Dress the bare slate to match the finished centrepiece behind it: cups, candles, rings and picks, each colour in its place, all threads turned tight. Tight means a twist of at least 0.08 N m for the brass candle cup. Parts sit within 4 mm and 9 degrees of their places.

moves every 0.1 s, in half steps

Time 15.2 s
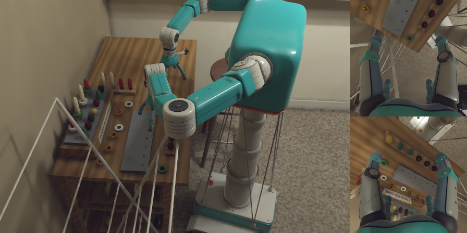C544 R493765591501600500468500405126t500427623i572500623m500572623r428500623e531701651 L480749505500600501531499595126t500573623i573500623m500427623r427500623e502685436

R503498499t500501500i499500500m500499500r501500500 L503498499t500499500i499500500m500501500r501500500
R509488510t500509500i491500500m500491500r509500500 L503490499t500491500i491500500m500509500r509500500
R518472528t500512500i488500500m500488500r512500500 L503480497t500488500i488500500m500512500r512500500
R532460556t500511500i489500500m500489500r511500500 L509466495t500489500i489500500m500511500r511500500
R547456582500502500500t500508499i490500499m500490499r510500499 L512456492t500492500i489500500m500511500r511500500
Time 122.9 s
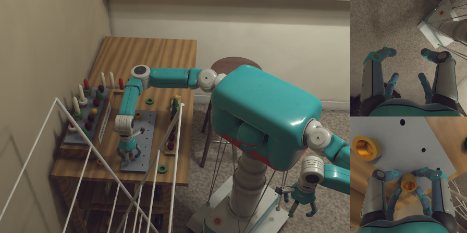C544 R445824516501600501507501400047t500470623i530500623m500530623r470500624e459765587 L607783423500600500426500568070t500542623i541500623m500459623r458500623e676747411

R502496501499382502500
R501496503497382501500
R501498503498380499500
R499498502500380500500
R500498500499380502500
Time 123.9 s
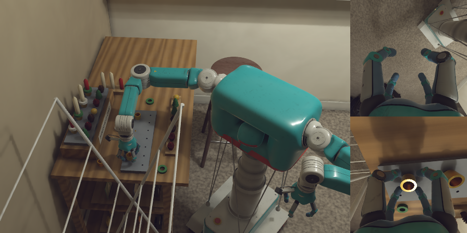C544 R446824516501600501575499567047t500470623i530500623m500530623r470500624e459763587 L607783423500600500426500568070t500542623i541500623m500459623r459500623e676747411

R501498503499390502500
R500498500500430500500
hold
hold
R502496501
hold
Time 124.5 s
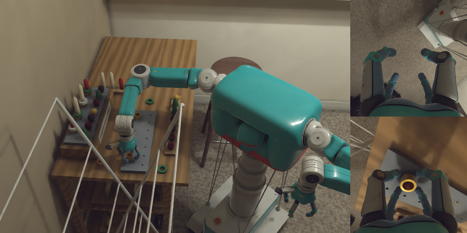C544 R446824516501600501531499595047t500470623i530500623m500530623r470500624e459763587 L607783423500600500426500568070t500542623i541500623m500459623r458500623e676747411

hold
Rt500508500i493500500m500492500r506500499
R501496503500502500500t500511500i490500500m500489500
R501496503500508500500t500505500r506500500
R500498500500522500500t500505500i496500500m500495500r505500500
R500498500500556500500t500500499i497500500m500497500r504500500
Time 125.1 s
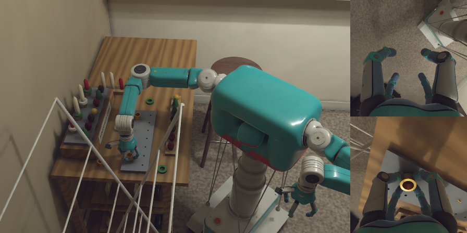C544 R446824517501600501538499592030t500478623i521500623m500521623r476500623e459763587 L607783423500600500426500568070t500542623i541500623m500459623r458500623e676747411

R502498501500590500500t500502500i499500500r501500500e500496500
R502498501502606501500t500507497i490500496m500489495r509500496
R502498501502610501500t500513494i482500491m500481490r517500492
R500498500500610500500t500514493i480500490m500479489r519500490
R500496500500610500500i483500491m500481490r516500492
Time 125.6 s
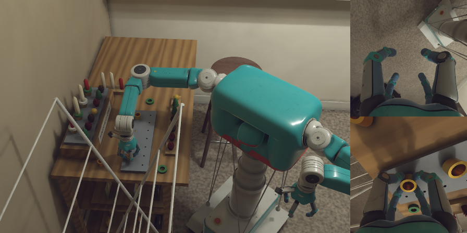C544 R446824517501600501597499523026t500480622i519500622m500519622r480500622e459763587 L607783423500600500426500568070t500542623i541500623m500459623r458500623e676747411

R500496500500610500500t500512495i484500492m500482491
R500496500500610500500r515500493e499496497
R499496502502610501500
R499496502502612501500
R499496502500612500500
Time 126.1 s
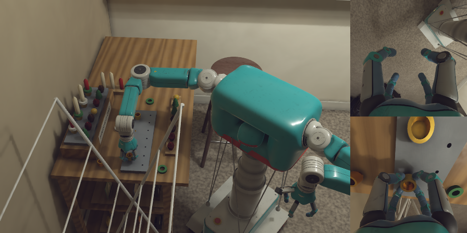C544 R446824516501600501570500428026t500480623i519500622m500519622r480500622e459764587 L607783423500600500427500568070t500542623i541500623m500459623r458500623e676747411

R499496502500610500500t500511495i485500493m500483492r514500494
R499496502500610500500t500510495
R499496502500610500500m500484492r513500494
R499496502501610498500e500496500
R499496502501610498500
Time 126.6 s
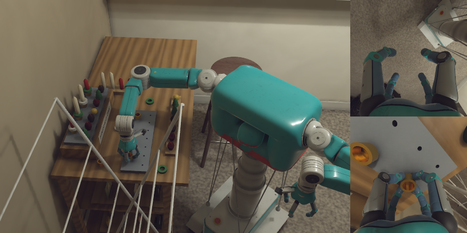C544 R446824516501600500474501403026t500480623i519500622m500519623r480500622e459764587 L607783423500600500426500568070t500542623i541500623m500459623r458500623e676747411

R499496502502610501500
R498496504502610501500
R500494504500612500500
R501494503500612500500
R501496503501610498500t500511495i484500492m500483492r514500494
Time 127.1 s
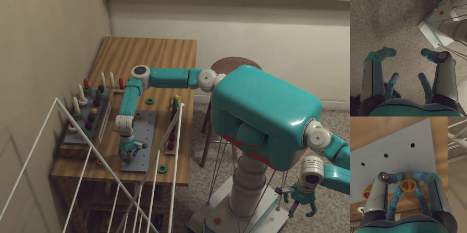C544 R446824516501600500404501473026t500480623i519500622m500519622r480500622e459765587 L607783423500600500426500568070t500542623i541500623m500459623r458500623e676747411

R501496503501610498500
R501494503502610501500e499496497
R501494503502610501500
R501494503500610500500
R501494503500610500500
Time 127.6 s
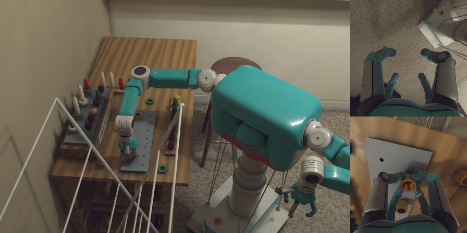C544 R445824516501600500427501569026t500480623i519500622m500519622r480500622e459766587 L607783423500600500427500568070t500542623i541500623m500459623r458500623e676747411

R501494503500610500500
R501494503500602500500
R502494501500564500500
hold
R502494501500504500500
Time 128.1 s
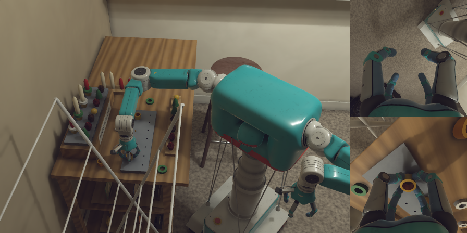C544 R445824516501600500489500599026t500480623i519500622m500519622r480500622e459767587 L607783423500600500426500568070t500542623i541500623m500459623r458500623e676747411

hold
Ri485500493m500484492r513500494
hold
hold
hold
R504492502
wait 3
Rt500506498i492500497m500492497r507500498
R502492501500498500500t500501500i499500500m500499500r501500500
R502492501500492500500t500499500i501500500m500501500r499500500
R502492501500480500500t500497500i503500500m500503500r497500500
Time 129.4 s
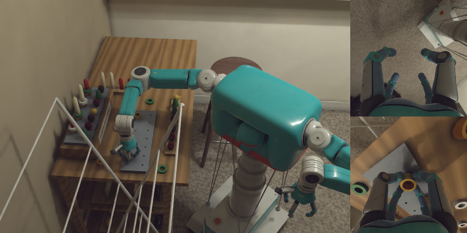C544 R446824516501600500486500599029t500479623i521500623m500521623r478500623e459766587 L607783423500600500426500568070t500542623i541500623m500459623r458500623e676747411

R501494503500442500500t500496499i503500499m500503499r496500499e499488502
R501496503500404500500t500494500i507500500m500507500r494500500
R502498501500386500500i506500500
R502498501498382499500
R501498503498380499500
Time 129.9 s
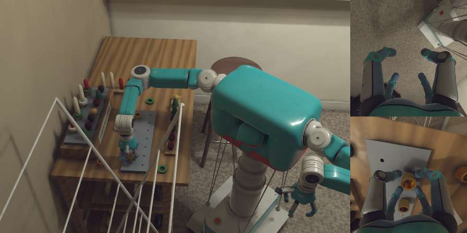C544 R446823516501600500417501556042t500472623i527500623m500527623r473500623e459765587 L607783423500600500426500568070t500542623i541500623m500459623r458500623e676747411

R501498503499380502500t500499500
R500498500499382502500
R500498500500382500500
R502498501500380500500e499492497
R502498501498380499500
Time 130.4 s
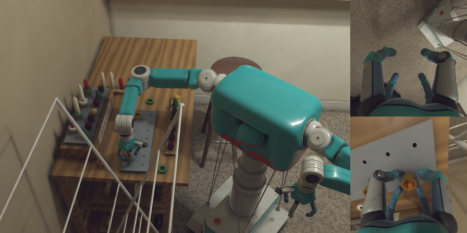C544 R446824517501600501413501450043t500472623i528500623m500528623r472500623e459764587 L607783423500600500426500568070t500542623i541500623m500459623r458500623e676747411

R500496500498382499500
R499496502500382500500
R502496501499380502500
R502498501497380501500
R499498502500380500500
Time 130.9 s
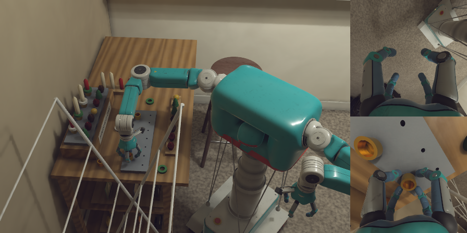C544 R446824517501600500507500400043t500472623i528500623m500528623r472500623e459764587 L607783423500600500426500568070t500542623i541500623m500459623r458500623e676747411

R499498502500382500500e499492497
R503496499500382500500
R502496501497380501500
R502498501497380501500
R499498502500382500500
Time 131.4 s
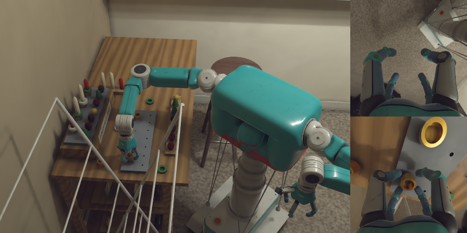C544 R446824517501600500593499463043t500471623i528500623m500528623r472500623e459763587 L607783423500600500426500568070t500542623i541500623m500459623r458500623e676747411

R500498500500382500500
R502496501499380502500
R501496503497380501500e500494500
R501498503500382500500
R500498500500382500500
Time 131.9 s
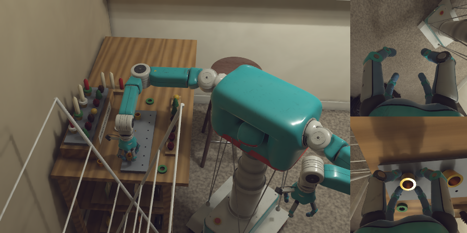C544 R446824517501600501574499567043t500471623i528500623m500528623r472500623e459763587 L607783423500600500426500568070t500542623i541500623m500459623r458500623e676747411

R500498500498388499500
R501496503498430499500
R501496503499476502500
hold
R500498500500500500500
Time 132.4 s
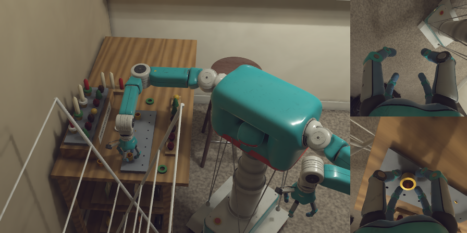C544 R446824517501600500530499595043t500471623i528500623m500528623r472500623e459763587 L607783423500600500426500568070t500542623i541500623m500459623r458500623e676747411

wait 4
R502498501
R502500501
hold
hold
hold
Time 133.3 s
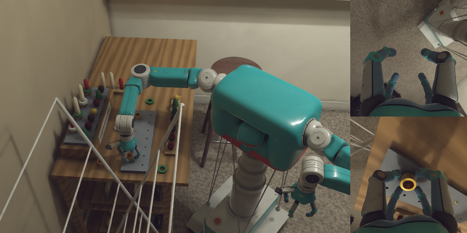C544 R446824517501600500530499595043t500471623i528500623m500528623r472500623e459763587 L607783423500600500426500568070t500542623i541500623m500459623r458500623e676747411

R500498500500502500500t500509500i492500500m500495500r507500500
R500498500500504500500t500510500i490500500r510500500
R499496502500508500500t500505500i495500500m500495500r506500500
R501496503500520500500t500504500i495500500m500495500r504500500
R501496503500556500500t500500499m500495500r499500500
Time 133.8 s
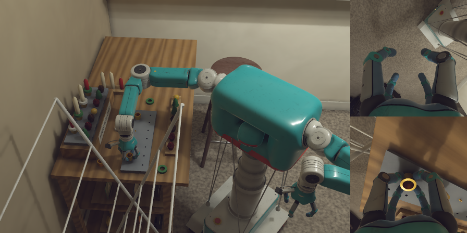C544 R446824517501600500543499591030t500479624i521500623m500522623r478500623e459763587 L607783423500600500426500568070t500542623i541500623m500459623r458500623e676747411

R499498502500588500500t500502499i498500499m500498499r502500499e499496497
R502498501500604500500t500509496i490500495m500491495r511500495
R502496501502608501500t500515493i482500490m500483491r520500490
R502496501502606501500t500518491i477500487m500478488r525500487
R500496500500606500500
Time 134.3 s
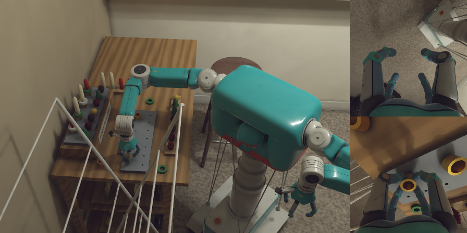C544 R446824517501600501599499516025t500481623i519500622m500519622r480500622e459763587 L607783423500600500426500568070t500542623i541500623m500459623r458500623e676747411

R502496501500608500500r524500487
R499496502500608500500
R499496502500606500500e500498500
R499494502500608500500
R499496502501608498500
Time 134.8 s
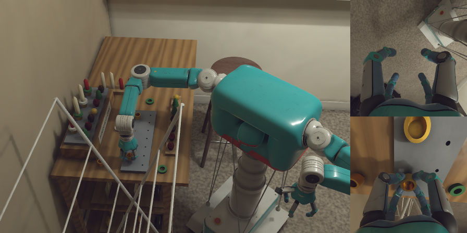C544 R446824516501600500566500425025t500481623i519500622m500520622r480500622e459764587 L607783423500600500426500568070t500542623i541500623m500459623r458500623e676747411

R499496502501608498500
R499494502502606501500
R499494502502606501500e499496497
R499496502500608500500
R499494502500608500500
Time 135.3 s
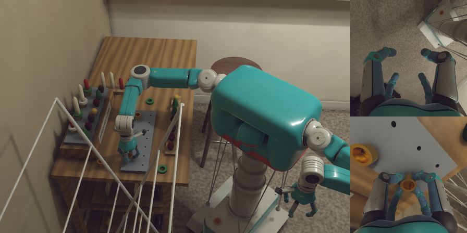C544 R446824516501600500472501404025t500481623i519500622m500519622r480500622e459764587 L607783423500600500427500568070t500542623i541500623m500459623r458500623e676747411

R499494502500608500500t500516492m499480490r523500488
R499494502500604500500
R499494502500586500500
R499494502500568500500
R499494502500558500500
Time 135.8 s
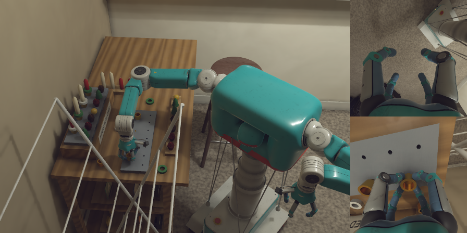C544 R446824516501600500411501454025t500481623i519500622m500519622r480500622e459765587 L607783423500600500426500568070t500542623i541500623m500459623r458500623e676747411

R500494504500556500500i479500489m499481490r522500488e499494497
R500494504500558500500
R501494503500558500500
R501494503500556500500
R501494503500554500500
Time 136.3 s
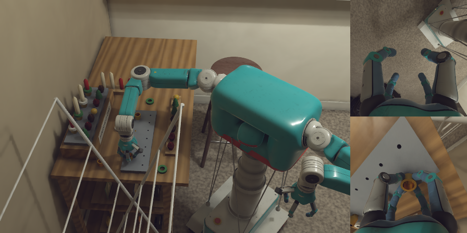C544 R446824516501600500400501504025t500481623i519500622m500519622r480500622e459765587 L607783423500600500426500568070t500542623i541500623m500459623r458500623e676747411

R501494503500542500500
R502496501500494500500
Rt500515492
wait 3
Rt500512494i482501491m499484493r518501491
Rt500505498i493500497m500494498r507500497
Rt500499500i501500500m500501500r499500500
Rt500498500i502500500m500502500r498500500
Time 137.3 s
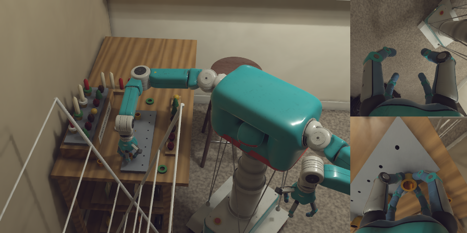C544 R446824516501600500400501506029t500479623i521500623m500522622r479500623e459765587 L607783423500600500426500568070t500542623i541500623m500459623r459500623e676747411

Rt500497500i503500500m500503500r497500500
Rt500496500i504500500m500504500r497500500
Rt500490500i509500500m500509500r491500500
hold
Ri507500500
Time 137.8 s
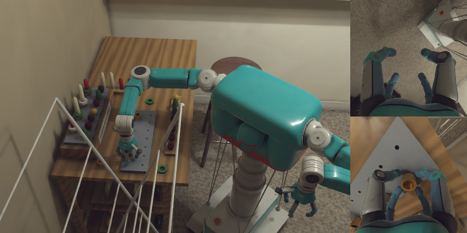C544 R446824516501600500400501506047t500469623i529500623m500530622r471500623e459765587 L607783423500600500426500568070t500542623i541500623m500459623r458500623e676747411

hold
R499496502
R497480501
R489460500
R465444495
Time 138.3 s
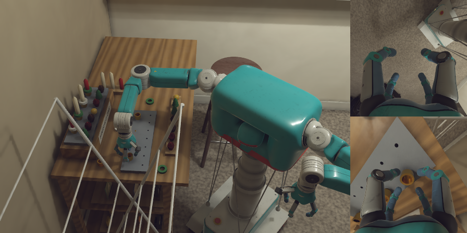C544 R444819516501600500400501506050t500468623i532500623m500531622r469500623e459764587 L607783423500600500426500568070t500542623i541500623m500459623r458500623e676747411

R438438492499500502500
R414450491
R403470488
R403494488
R411516489
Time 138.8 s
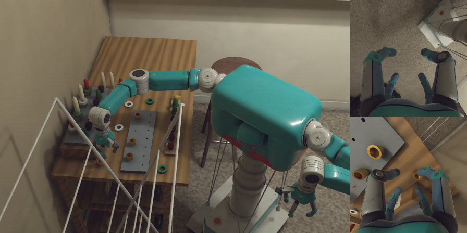C544 R420811513501600500400501507050t500468623i532500623m500532622r469500623e458762575 L607783423500600500426500568070t500542623i541500623m500459623r458500623e676747411

R437530494
R467532496500500504500
R487520499
hold
R499500502
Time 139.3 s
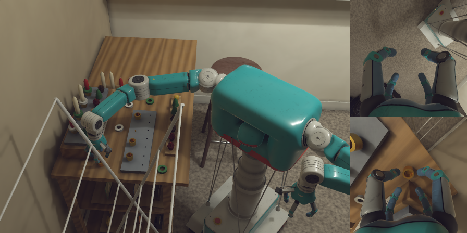C544 R413817512500600500400500506050t500468623i532500623m500532622r469500623e458764568 L607783423500600500426500568070t500542623i541500623m500459623r458500623e676747411

hold
R502500501
R502510501
R499526502
R497538501
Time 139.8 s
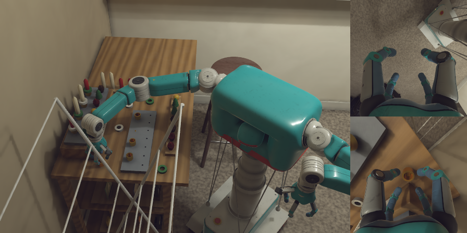C544 R412822512500600500400500507050t500468623i532500623m500532622r469500623e458766568 L607783423500600500426500568070t500542623i541500623m500459623r459500623e676747411

R498542499
R500536500
R501528503
R501512503
R502502501
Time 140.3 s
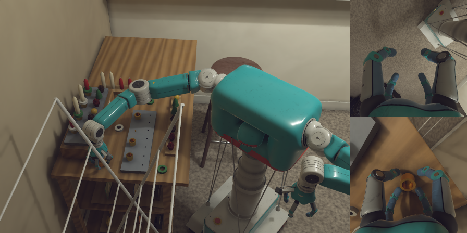C544 R412829512500600500400500506050t500468623i532500623m500532622r469500623e459770567 L607783423500600500426500568070t500542623i541500623m500459623r458500623e676747411

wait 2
Rt500503500i497500500m500498500r502500500
Rt500511500i489500500m500490500r511500500
Rt500512500i488500500m500489500
Rt500505500i492500500m500492500r508500500
Rt500505498i493500498m500493498r507500498
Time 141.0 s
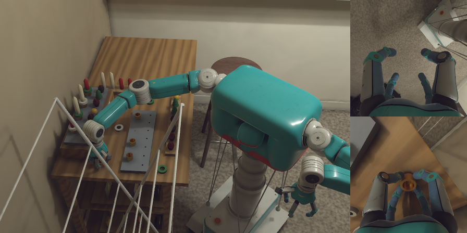C544 R412829512500600500400500506030t500478623i521500623m500522623r478500623e459770567 L607783423500600500426500568070t500542623i541500623m500459623r459500623e676747411

Rt500509496i487500494m500488495r513500494
R500494500t500507497i490500495m500491496r510500495
R502476501t500508497i489500495m500489496r512500495
R503450503500496500500t500509496i487500494m500487494r514500494e498474510
R511426516500482500500t500510495i486500493m500486493r515500493e496460529
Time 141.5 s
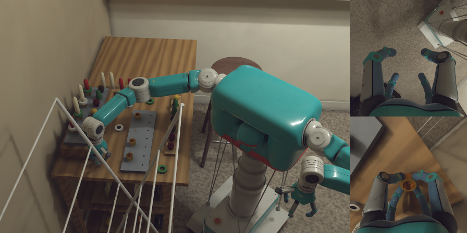C544 R413823512500600500400500504026t500480622i519500622m500520622r480500622e459768568 L607783423500600500426500568070t500542623i541500623m500459623r458500623e676747411

R524414530500462500500t500511495i484500492m500485493r516500492e497456551
R536428547500440500500t500513494i482500491m500483492r518500491
R546448560500424500500t500514493i480500489m500481490r521500489
R550470566501418498500t500515492i479500488m500480489r522500488
R550480566501416498500
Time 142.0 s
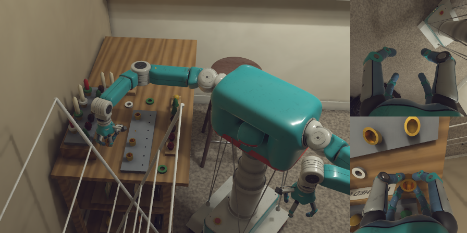C544 R423809526500600500417500444025t500481622i519500621m500519621r480500622e459758587 L607783423500600500427500568070t500542623i541500623m500459623r458500623e676747411

R549490563500416500500
R549494563500416500500
R550500566500416500500
R550504566500414500500
R549506563503414499500
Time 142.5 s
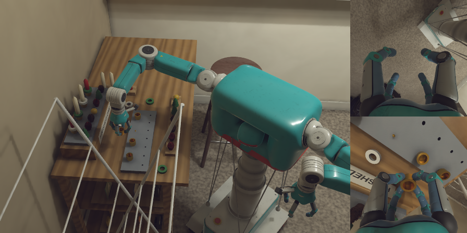C544 R436809544500600500483500401025t500481622i519500621m500519621r480500622e466750608 L607783423500600500426500568070t500542623i541500623m500459623r458500623e676747411

R549510563503416499500
R549514563500416500500
R549516563500418500500
R540518553500430500500
R531520540500448500500
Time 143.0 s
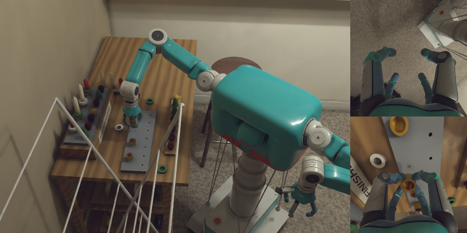C544 R448814560500600500552500415025t500481622i519500621m500519621r480500622e478736620 L607783423500600500426500568070t500542623i541500623m500459623r459500623e676747411

R516512523500470500500
hold
hold
hold
R498514499
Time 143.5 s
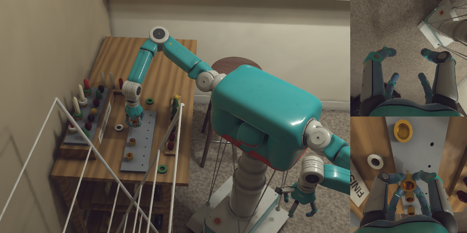C544 R449815561500600500559500420025t500481622i519500621m500519621r480500622e480734621 L607783423500600500427500568070t500542623i541500623m500459623r458500623e676747411

R497532501
R497538501
R500530500
R502516501
hold
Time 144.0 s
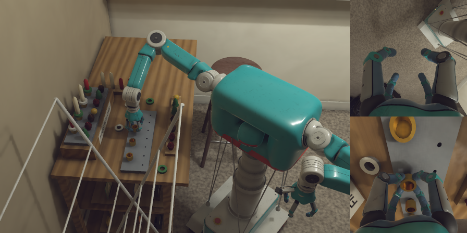C544 R449823561500600500559500419025t500481622i519500621m500519621r480500622e477738620 L607783423500600500426500568070t500542623i541500623m500459623r459500623e676747411

Ri480500489
hold
R502498501500502500500
R502498501500518500500
R502500501500540500500
R502500501500564500500
R502500501498582499500
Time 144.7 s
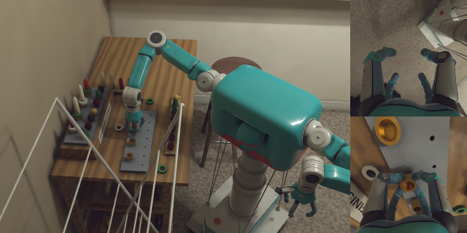C544 R449823561500600500534500406025t500481622i519500621m500519621r480500622e477738620 L607783423500600500426500568070t500542623i541500623m500459623r458500623e676747411

R502500501498590499500
R502500501501592498500
R502500501501592498500
R501500503498592499500
R501500503498592499500
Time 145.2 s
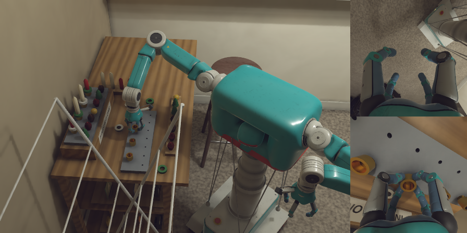C544 R449823561500600500452500412025t500481622i519500621m500519621r480500622e477738620 L607783423500600500426500568070t500542623i541500623m500459623r458500623e676747411

R501500503500592500500
R501500503500592500500
R501500503500592500500
R501500503498592499500
R501500503498592499500
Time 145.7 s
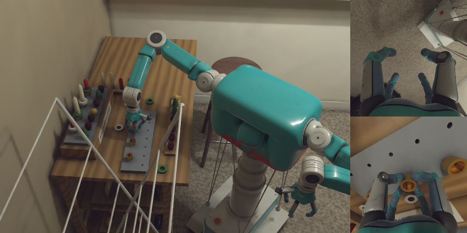C544 R449824561500600500402500480025t500481622i519500621m500519621r480500622e477738620 L607783423500600500426500568070t500542623i541500623m500459623r458500623e676747411

R501500503500592500500
R501500503501592498500
R501500503498592499500
R501500503498592499500
R501500503500592500500
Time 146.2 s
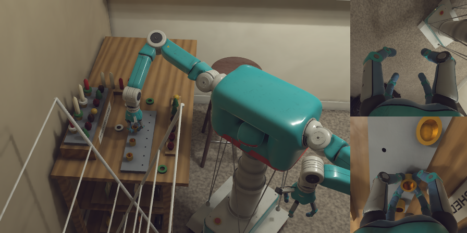C544 R449824561499600499421500561025t500481622i519500621m500519621r480500621e477738621 L607783423500600500426500568070t500542623i541500623m500459623r458500623e676747411

R502500501501592498500
R502500501500592500500i480501490r521501489
R504500502500592500500
R504500502498592499500
R502500501498574499500
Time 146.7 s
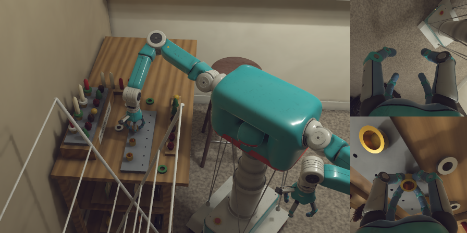C544 R449824561499600500495500600025t500481622i519500622m500519621r481500621e477738620 L607783423500600500426500568070t500542623i541500623m500459623r458500623e676747411

R502500501500538500500i480501489r521501489
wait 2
R500498500500500500500i480501489r521501489
Ri480501489r521501489
Ri480501489r521501489
Ri480501489r521501489
Ri480501489r521501489
Ri480501489r521501489
Ri480501489r521501489
Ri480501489r521501489
Ri480501489r521501489
Rt500508496i489501495m500489495r511501495
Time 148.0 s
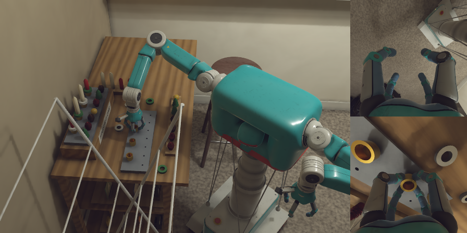C544 R449824561499600500512500599025t500481622i519500622m500519621r480500622e477739620 L607783423500600500426500568070t500542623i541500623m500459623r458500623e676747411

R502500501500498500500t500499500i499500500m500499500r501500500
R504500502500494500500t500498500i501500500m500501500r499500500
R502500501500490500500t500497500i503500500m500502500r498500500
R502500501500466500500t500497500i503500500m500503500r496500500
R502500501500426500500t500494500i506500500m500507500r493500500
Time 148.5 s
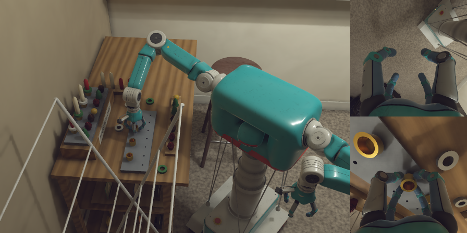C544 R449824561499600500492500600032t500477622i523500622m500523622r477500622e477739620 L607783423500600500426500568070t500542623i541500623m500459623r458500623e676747411

R502498501500398500500t500494501i507500501m500507501r493500501
R500498500502390501500t500495501
R499496502502390501500r497500501
R499498502502390501500m500502501
R500498500502390501500t500499500i501500500
